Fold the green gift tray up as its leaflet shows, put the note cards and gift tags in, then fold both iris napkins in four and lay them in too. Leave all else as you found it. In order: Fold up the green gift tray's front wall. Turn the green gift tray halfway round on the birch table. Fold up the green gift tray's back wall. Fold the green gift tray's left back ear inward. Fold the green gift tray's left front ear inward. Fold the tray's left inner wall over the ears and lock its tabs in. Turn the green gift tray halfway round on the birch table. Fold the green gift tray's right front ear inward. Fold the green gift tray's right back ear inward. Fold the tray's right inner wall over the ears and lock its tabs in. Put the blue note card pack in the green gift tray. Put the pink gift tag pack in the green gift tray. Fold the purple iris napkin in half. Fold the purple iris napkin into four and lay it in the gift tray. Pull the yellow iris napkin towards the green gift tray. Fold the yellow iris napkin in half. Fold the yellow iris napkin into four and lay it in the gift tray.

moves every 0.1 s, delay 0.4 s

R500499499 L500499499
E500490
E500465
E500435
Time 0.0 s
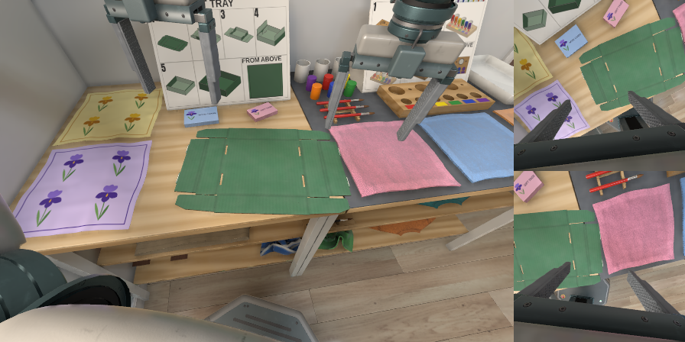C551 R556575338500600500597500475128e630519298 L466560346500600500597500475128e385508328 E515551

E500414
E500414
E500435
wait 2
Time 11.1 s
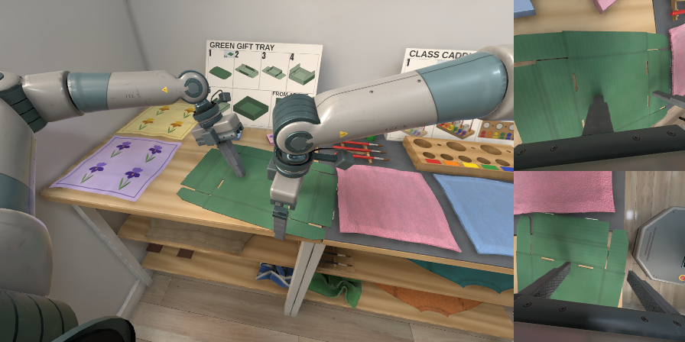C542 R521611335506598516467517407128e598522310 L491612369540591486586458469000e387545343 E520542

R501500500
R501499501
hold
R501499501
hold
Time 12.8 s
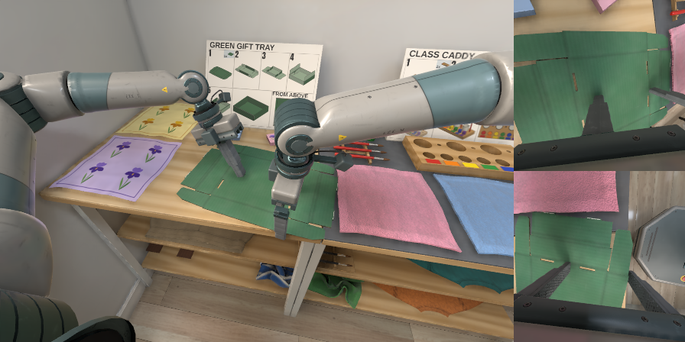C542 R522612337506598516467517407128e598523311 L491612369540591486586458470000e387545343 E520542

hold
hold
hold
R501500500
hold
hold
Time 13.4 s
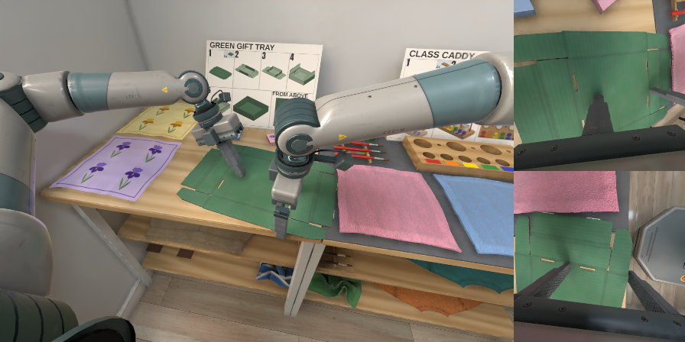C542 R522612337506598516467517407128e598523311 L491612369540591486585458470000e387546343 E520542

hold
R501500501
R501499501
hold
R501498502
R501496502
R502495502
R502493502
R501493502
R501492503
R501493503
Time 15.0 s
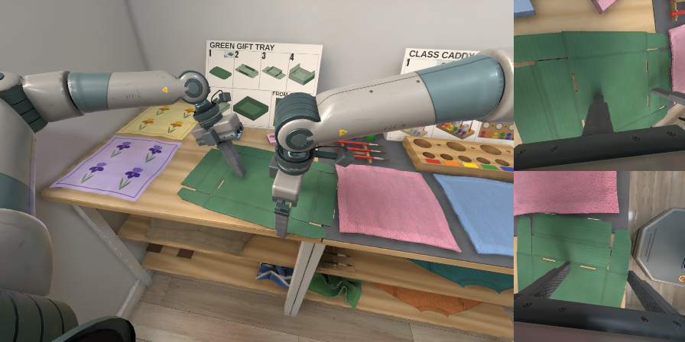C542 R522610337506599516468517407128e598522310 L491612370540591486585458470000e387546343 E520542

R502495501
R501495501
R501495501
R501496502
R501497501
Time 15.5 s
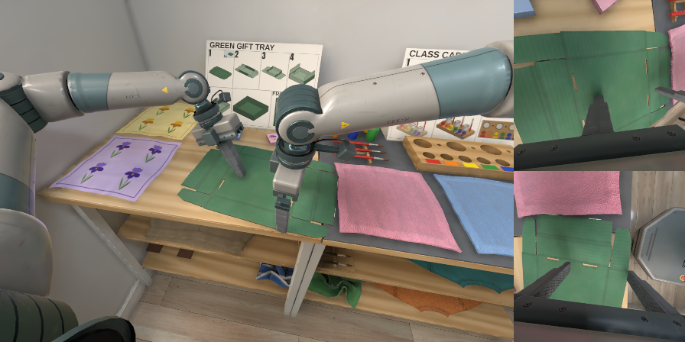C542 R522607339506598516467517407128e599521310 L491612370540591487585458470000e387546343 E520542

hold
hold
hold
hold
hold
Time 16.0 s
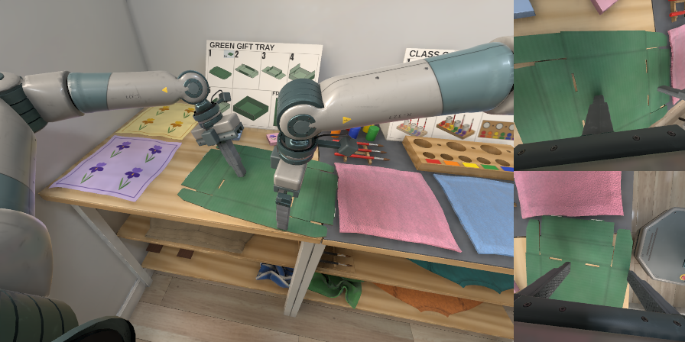C542 R523606339506598516467517407128e599520309 L491612370540591487585458470000e387546343 E520542

R502500499
hold
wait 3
L499507496
L498508495
L496508494
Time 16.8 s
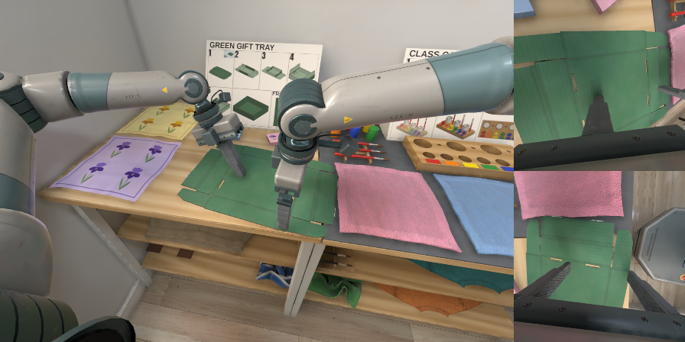C542 R523606339506598516467517407128e599520309 L491612370540591487585458470000e387546343 E520542

L493509493
L491510492
L490511492
L489512492
L488512492
L488513492
L487513492
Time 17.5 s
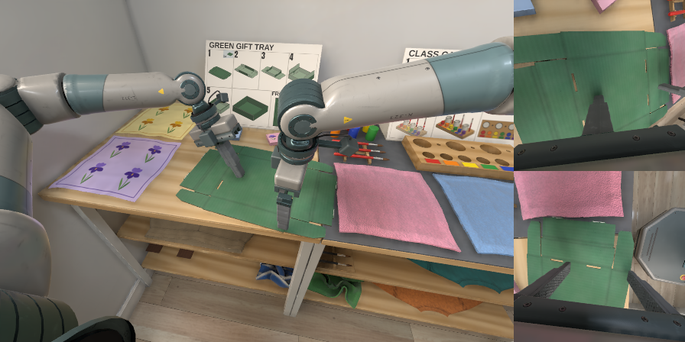C542 R523606339506598516467517407128e599520309 L489612369541590487585457469000e384546341 E520542

L487514492
L488514492
L488514493
L488514493
R499499500 L490515493
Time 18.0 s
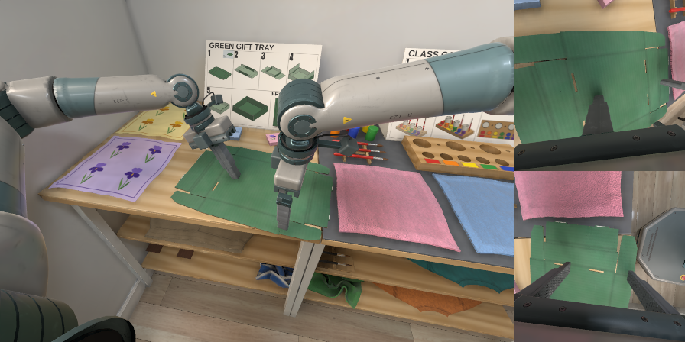C542 R523606340506598516467517407128e599520309 L487612367542590487584456469000e381547340 E520542

hold
L493514495
hold
hold
R495498496505499498500
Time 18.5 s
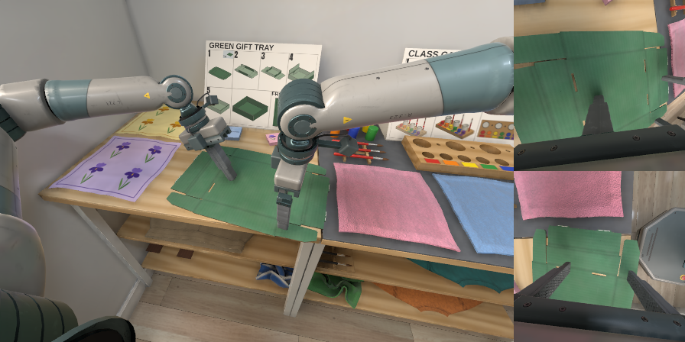C542 R523606340506598516467517407128e599520310 L484612366543590488584456469000e379548338 E520542

R491496492509499497500
R487495489512499496500 L492513495
R487494489513499496500
R487494488513499495500
R487494489513499495500
R487494489513498495500
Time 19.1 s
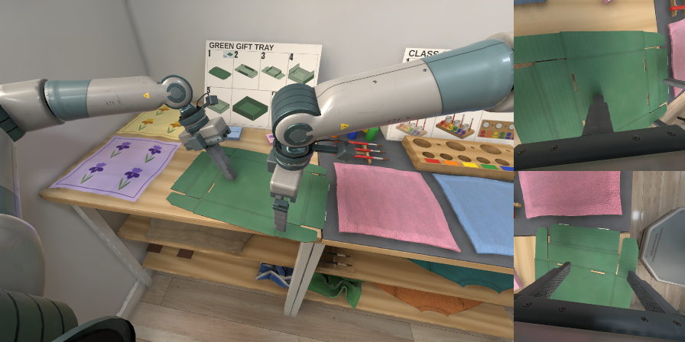C542 R520605338508596525468527409128e595517310 L484612366543590487584456469000e379548338 E520542

R488495489512498495500
R491498492511499496500
R495502495510500497500e476493501
R498505497509500497500
R500506497508500497500
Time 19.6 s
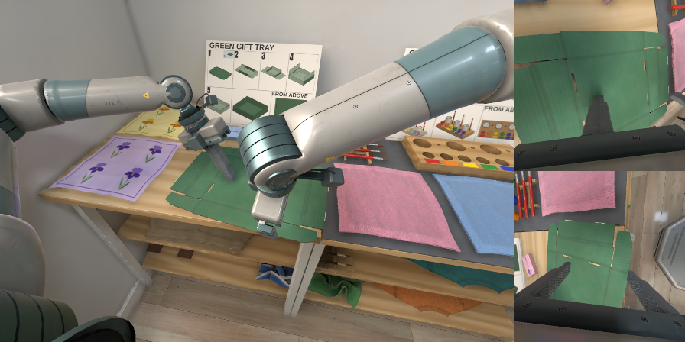C542 R514603333514588545473547416128e582509310 L484612366543590487584456469000e379548338 E520542

R500506498508500497500
R499505498508500497500
R500504501506500498500 L495513496
R501502505
R503502507
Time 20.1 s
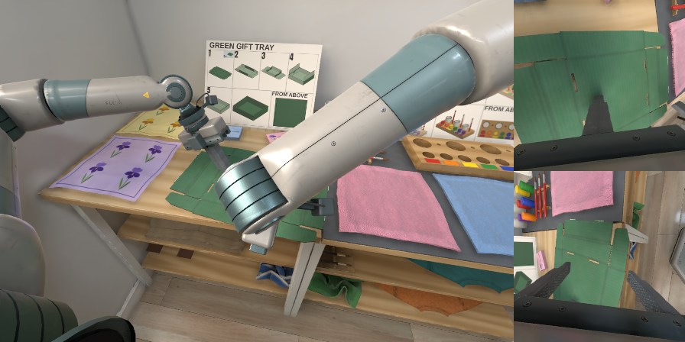C542 R513604331518581556476559423128e573507311 L484612366542590487584456469000e379548338 E520542

R504501508
R503499506
R501497504 L495512496
R500495502
R500494501
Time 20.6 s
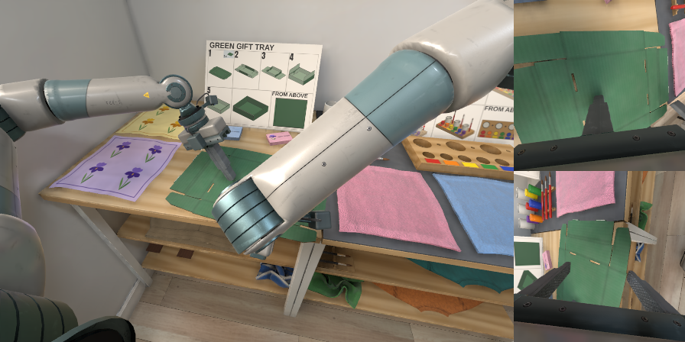C542 R514606333520577561477564427128e569508312 L484612366542590487584456469000e379548338 E520542

R500493501
R500492501
R500492501
R500491502
R501491503
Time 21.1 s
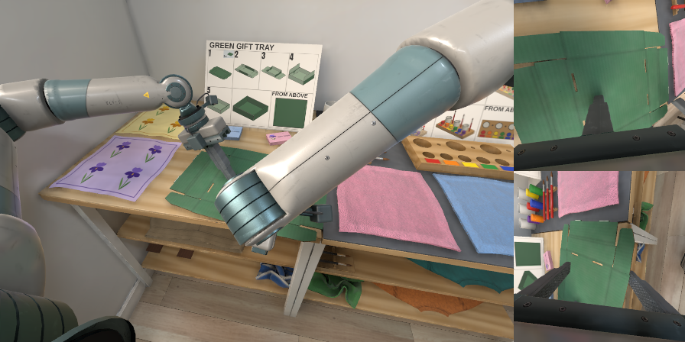C542 R514604334520577561477564427128e570508311 L484612366542590487584456469000e379548338 E520542

R501490503 L495512496
R501490504
R501490504
R502491504
R502492504e504494496
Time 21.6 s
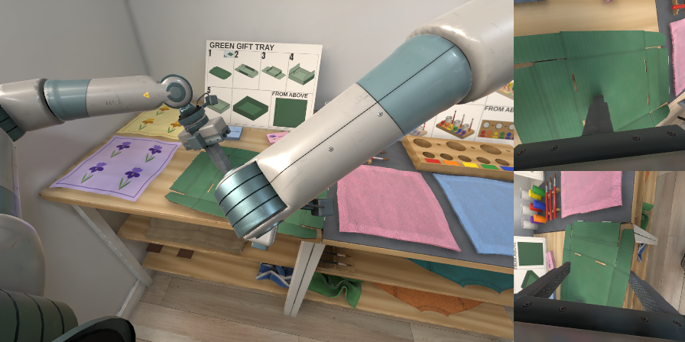C542 R515601335520577561477564427128e572506310 L484612366542590487584456469000e379548338 E520542

R501494503
R501496502
hold
hold
hold
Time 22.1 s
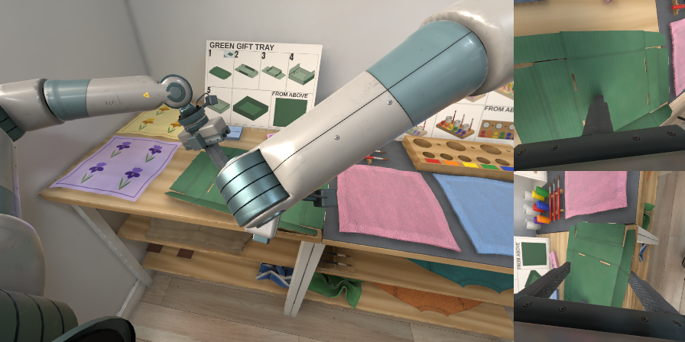C542 R515598336519577561477564427128e573503309 L484612366542590487584456469000e379548338 E520542

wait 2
R501498502499500501500
R501497504497500501500
R502496506495500502500
R503496507493500503500
R503497508493500503500
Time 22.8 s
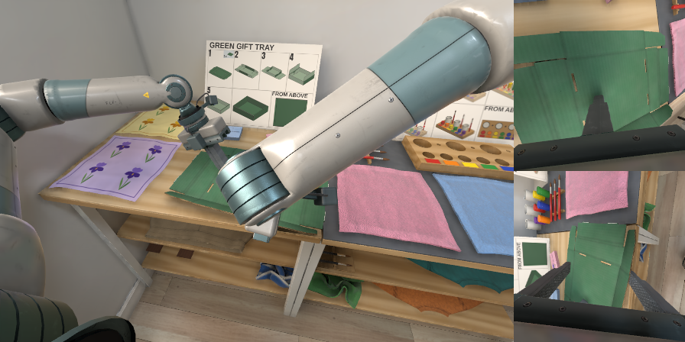C542 R515598336519577561477564427128e573503309 L484612366542590487584456469000e379548338 E520542

R503497508493500503500
R503497508493500502500
R503497509493500502500
R503498509493500502500
R503498510493500503500
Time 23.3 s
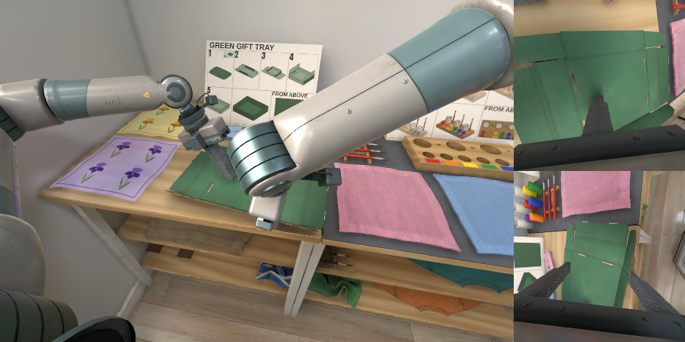C542 R516598339517583553475556421128e580504308 L484612366542590487584456469000e379548338 E520542

R503499510494500503500
R504499510494500503500
R504500510494501502500
R504500511494501502500
R503500511494500502500
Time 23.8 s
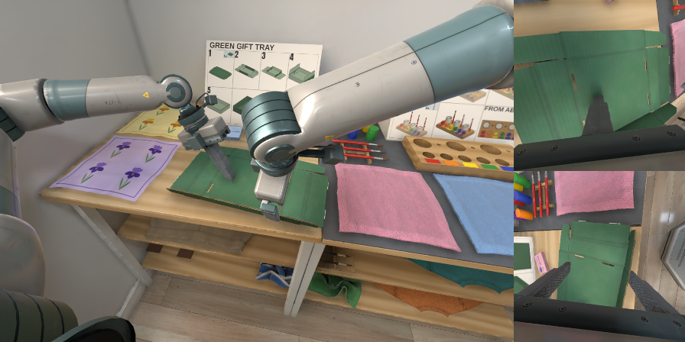C542 R517598343513590542473544414128e587508308 L483612366542590488585456470000e379548338 E520542

R503501510493500503500e508508501 L496511495
R503502510493500503500
R504503511494501503500
R504504510494501503500
R504505510494501503500
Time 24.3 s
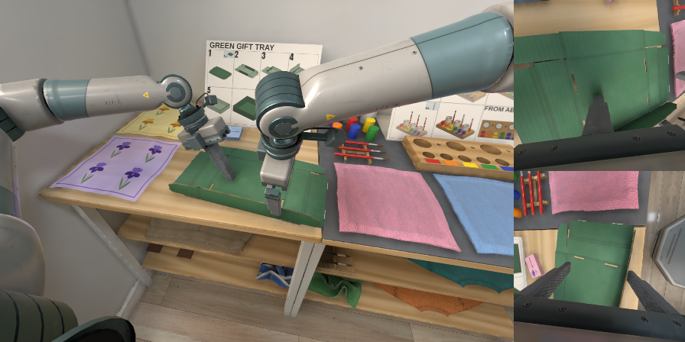C542 R518599346510594531472533410128e591512309 L483612366542590488585456470000e379548338 E520542

R504506509494500502500
R503506509495500502500
R503504507497500501500
hold
hold
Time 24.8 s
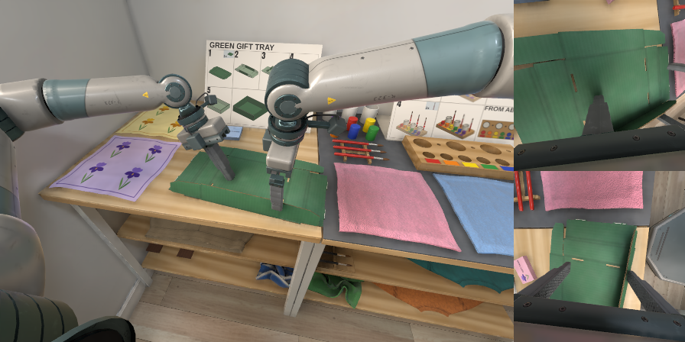C542 R519601350506598521471522407128e593516310 L483612366542590488585457470000e379547337 E520542

hold
hold
R500498498
R499497495
R498496491
R497497490
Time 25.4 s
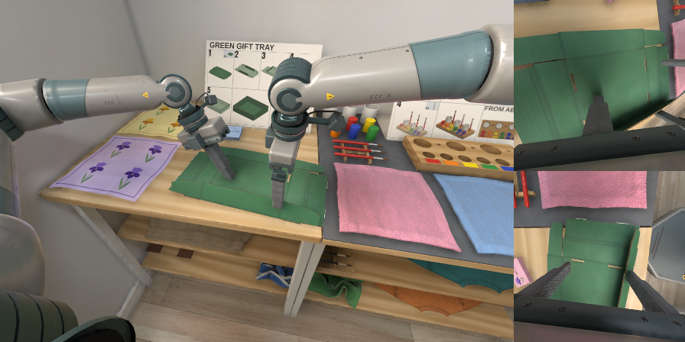C542 R520602351505599516471517406128e594519311 L483612366542590488585457470000e379547337 E520542

R497498489
R497499488
R497501488
R497500489500500500500
R496495489498500500500
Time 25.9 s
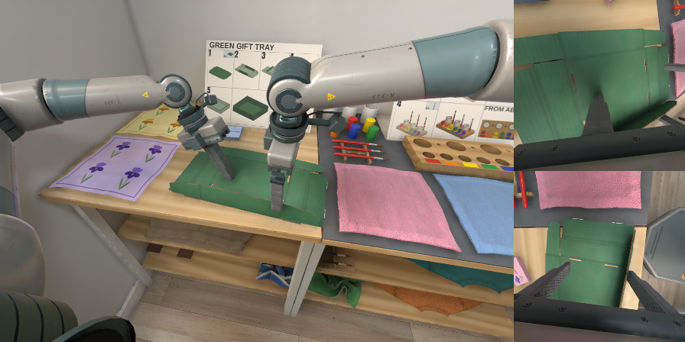C542 R519601348505598517470517406128e594518310 L483612366542590488585457470000e379547337 E520542

R497488490496500501500
R498484495494500502500
R501484501493500503500
R501489503
hold
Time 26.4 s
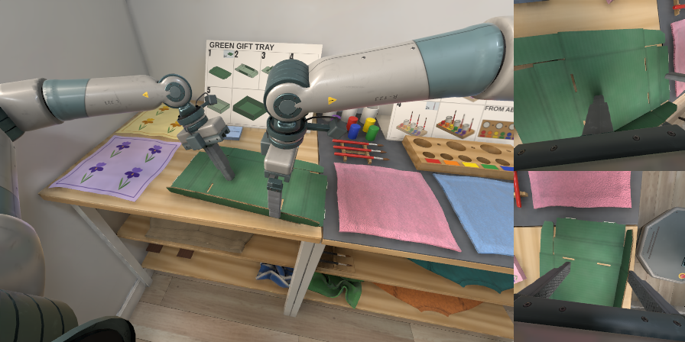C542 R517600343505599515470516406128e594516310 L483612366542590488585457470000e379547337 E520542

hold
R500499499
hold
R500500499
R500504499501500499500
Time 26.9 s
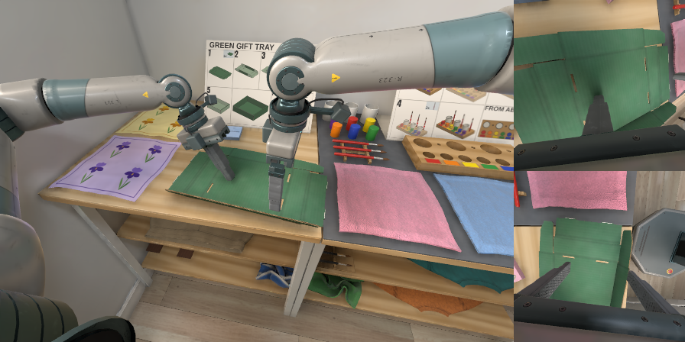C542 R517595343502600509470509405128e595516310 L483612366542590488585457469000e379547337 E520542

R499509498503499499500
R498512497504499499500
R497513496504498499500
R497512496504498499500e496500502
R498511497504498498500
R500508502
R503506508503500499500
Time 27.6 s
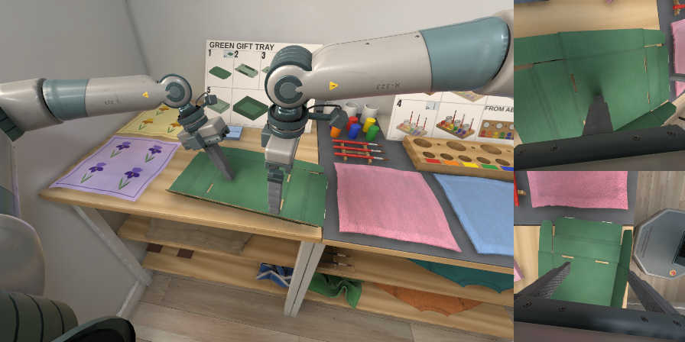C542 R517599343503599512471513405128e594517310 L483612366542590488585457469000e379547337 E520542

R505503514
R506501517
R506502518 L498512495
R506504519
R506507518 L497511495
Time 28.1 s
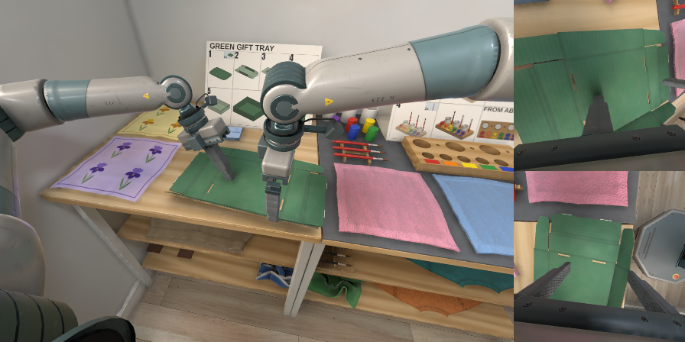C542 R516601342504599514474514405128e593517311 L483612367542590488585457469000e379548338 E520542

R506509518
R505511517
R505513516
R505515514
R504517512
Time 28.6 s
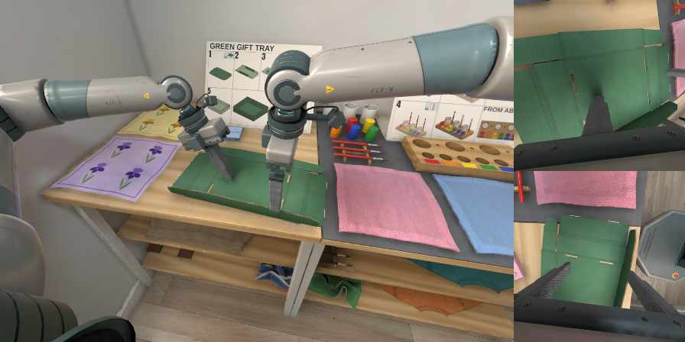C542 R517599348503599512474512404128e594519311 L483612367541590488585457469000e379548338 E520542

R503518510
R502518507
R501518504
R501517502
R500515500
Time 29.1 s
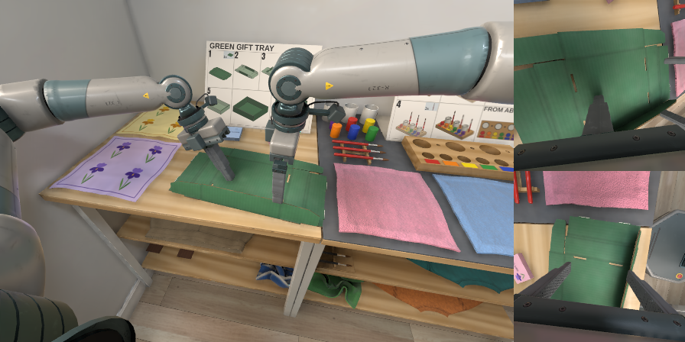C542 R519600354503599513473513405125e594521312 L483612366541590488585457470000e379548338 E520542

R501516500 L497510496
hold
R500515498 L497511496
R500514498
hold
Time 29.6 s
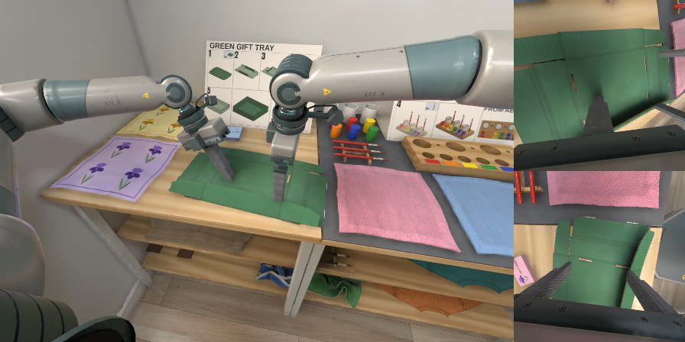C542 R520603357504599514473515405124e593522312 L483612366541590487585457469000e379548338 E520542

R500513497
hold
hold
hold
hold
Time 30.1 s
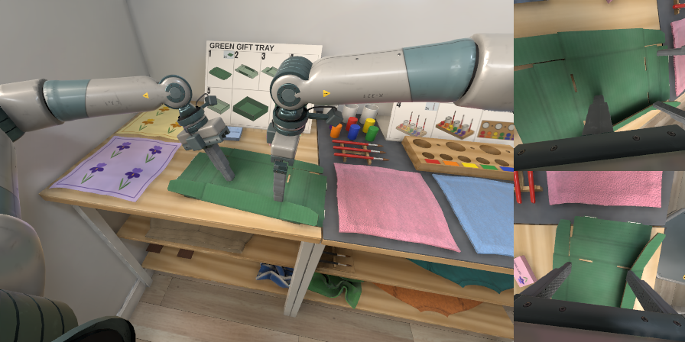C542 R520604357503599514473515405124e593523313 L483612366542590487585457469000e379548337 E520542

hold
hold
hold
hold
hold
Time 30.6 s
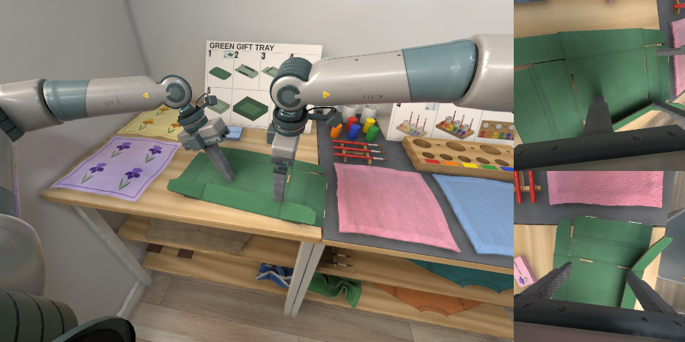C542 R520604357504599515472515405123e593523312 L483612366542590487585457469000e379548337 E520542

hold
hold
R498513492503500498500
R497514488504500497500
R496511485 L498511497
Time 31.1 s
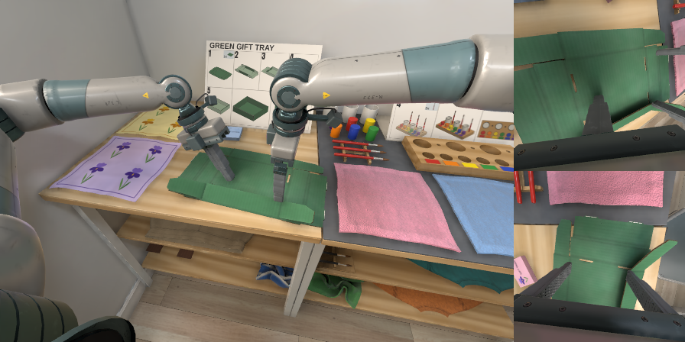C542 R520604357504599515472516405124e593523312 L483612366542590487585457469000e379548337 E520542

R496507484 L498511498
R496505483
R496503482
R496503481 L498510501
R496503481
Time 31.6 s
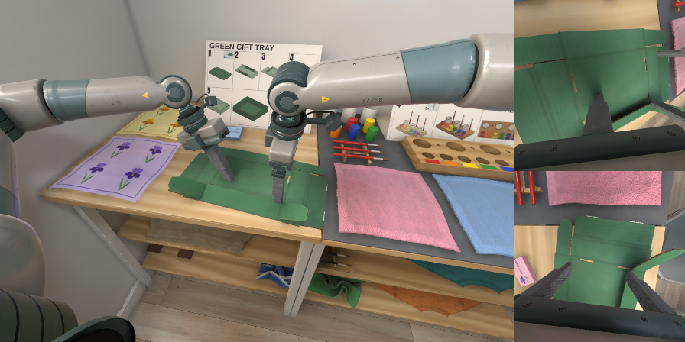C542 R519604356505598518472519406121e593521312 L483612365541590486585457469000e379548338 E520542

R496505481
R498503487
R498497490499499500500
R498492492496499501500
R499488497494500502500e501496498 L499511501
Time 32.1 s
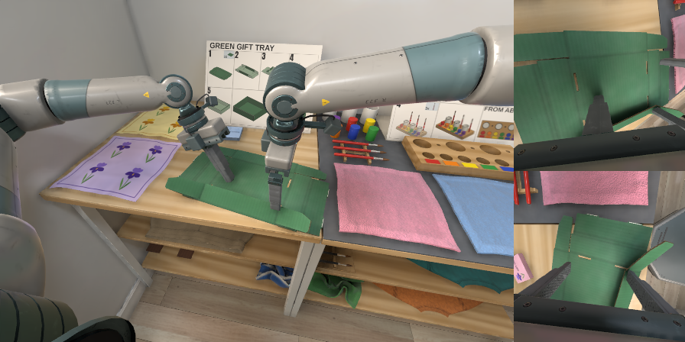C542 R518603349506598519473520406127e593519312 L483612365541590485584456469000e379548338 E520542

R501487501494500502500
R501490502496500502500 L499510501
R501495501498500501500
hold
hold
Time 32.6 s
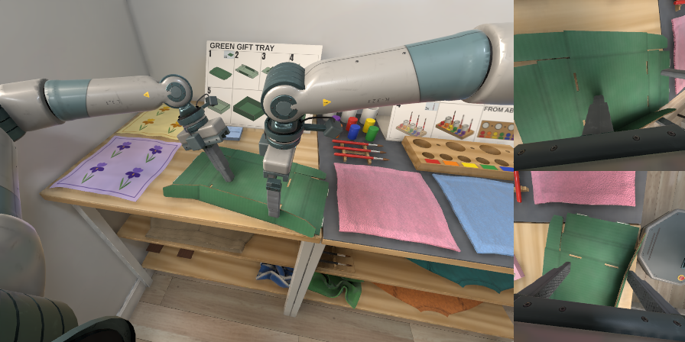C542 R517601345505599513473514405128e593518311 L483612365541590485585457469000e379548338 E520542

R500501500
hold
hold
R498494500497503501492
R497488502494506502485
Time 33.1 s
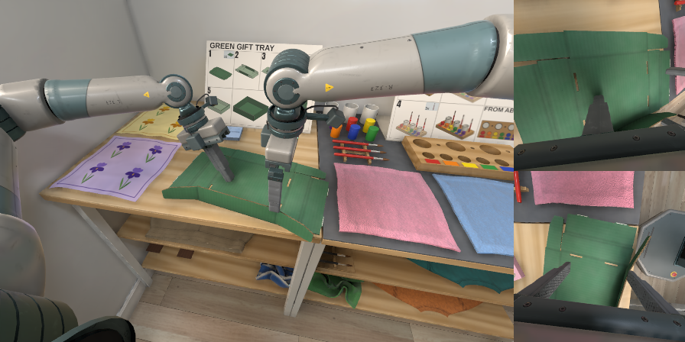C542 R517599346503599511473511404128e593518311 L483612365541590485585457470000e379548338 E520542

R498491514494506502500
R500498527495503502492
R501505536496501502500
R502506539497500502492
R502507539497500501500
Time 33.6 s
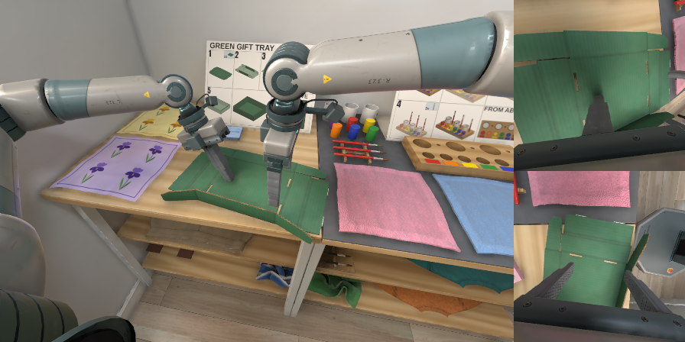C542 R516596347502600505467505406113e592518312 L483612365541590485585457470000e379548338 E520542

R502507539497500501493
R502507539497500501500
R501507538498500501493
R494512534
R485516530500500500494
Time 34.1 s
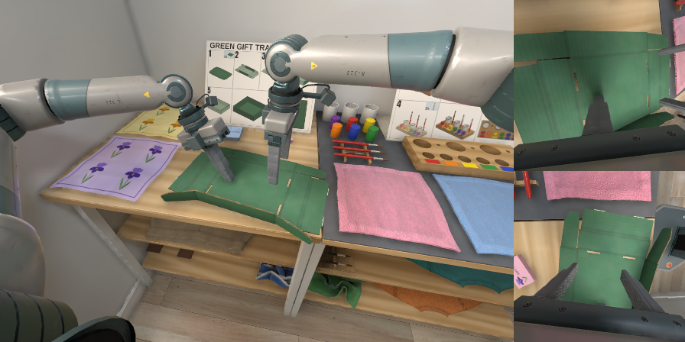C542 R516599364500600498467498406090e585526316 L483612365541590485585457470000e379548338 E520542

R479520526
R478520526501500500493
R478521525
R480519524
R485513516
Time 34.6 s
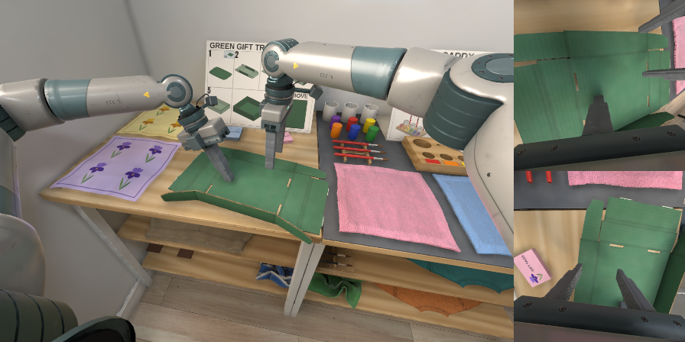C542 R512604379499600495467495406077e571535321 L483612365541590485585457470000e379548338 E520542

R493506508
hold
hold
hold
hold
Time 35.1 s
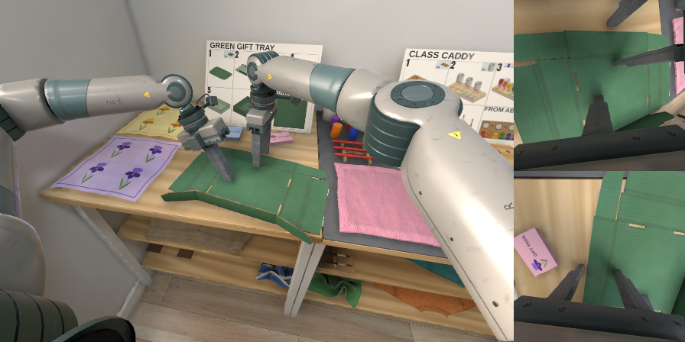C542 R505611388499600495467495406070e555542322 L483612365541590485585457470000e379548338 E520542

hold
R500500500
hold
R500500500
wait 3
R500501500
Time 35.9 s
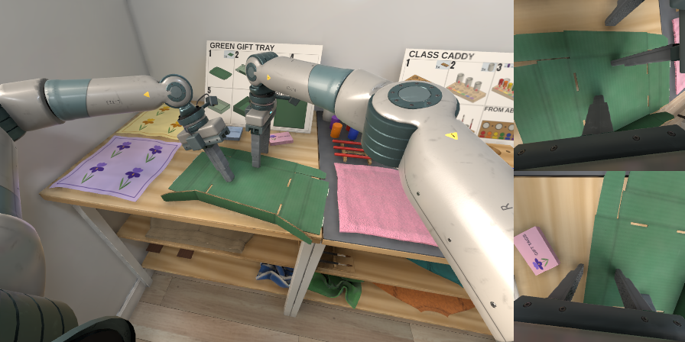C542 R505612388499600496467496406070e555542322 L483612365541590485585457470000e379548338 E520542

R500502499
R500503499
hold
R501502499
R501502499
hold
R501500500
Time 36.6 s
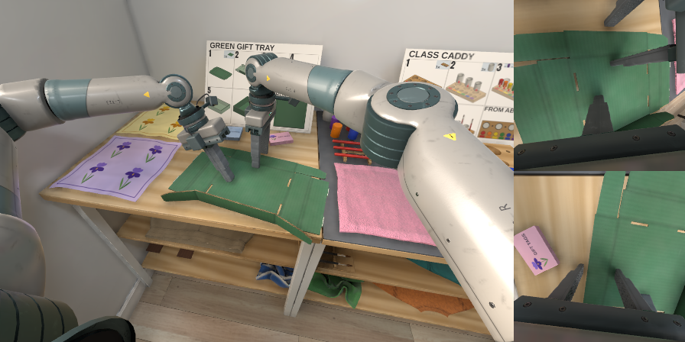C542 R504612388499600496467496406070e555543322 L483612365541590485585457470000e379548338 E520542

hold
hold
hold
hold
R500500499
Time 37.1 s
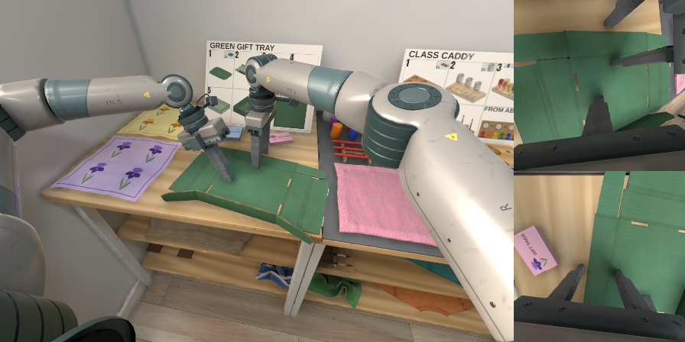C542 R504613388499600496467496406070e555543322 L483612365541590485585457470000e379548338 E520542

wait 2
R500500498
hold
R500501497
R501501497
R500501497
R500501497
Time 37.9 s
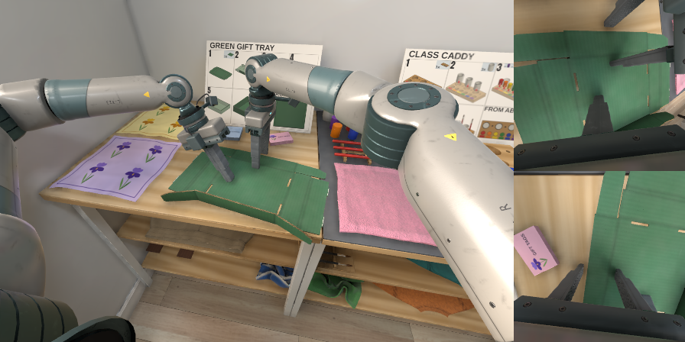C542 R504613388499600496467496406070e556542322 L483612365541590485585457470000e379548338 E520542

R500501496
R500501496
R500501496
R499501496
R499501495
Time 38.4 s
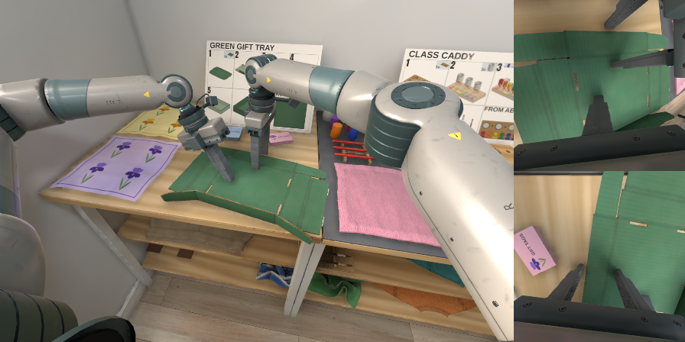C542 R504613387499600497467496406071e557542322 L483612365541590485585457470000e379548338 E520542

hold
R499501496
R499501496
hold
hold
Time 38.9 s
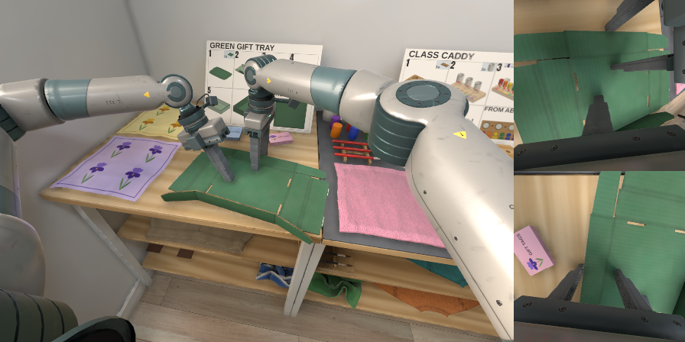C542 R504613386499600497467497406071e558542322 L483612365541590485585457470000e379548338 E520542

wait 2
R499499496498501501500
R499498496497501501500
R499496496496500502500
R499495496495500502500
R499494496495500502500
R499494495495500501500
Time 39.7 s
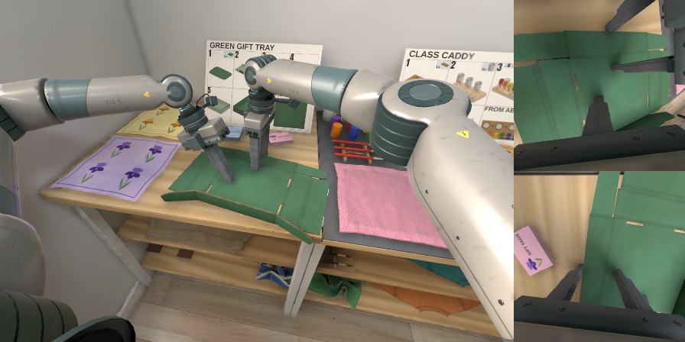C542 R504612386498600496466496406072e558541322 L483612365541590485585457470000e379548338 E520542

R499493495495500501500
R499492495495500502500
R498492495496500502500
R498491494497500501500
R498491493
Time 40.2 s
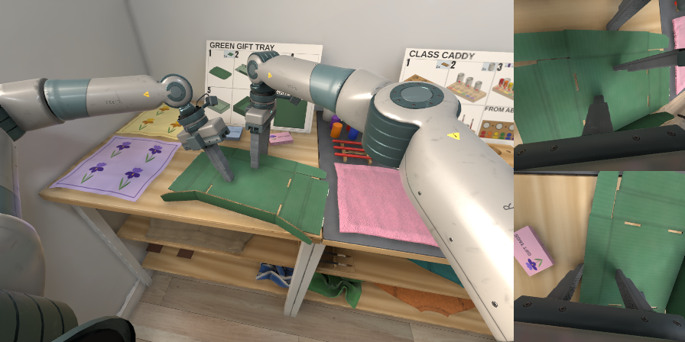C542 R504610385496599490466490406073e555542322 L483612365541590485585457469000e379547337 E520542

R497491492498500500507 L499509501
R499493495499500500500
R499494495
R499494494499500501500 L499510500
R499494494
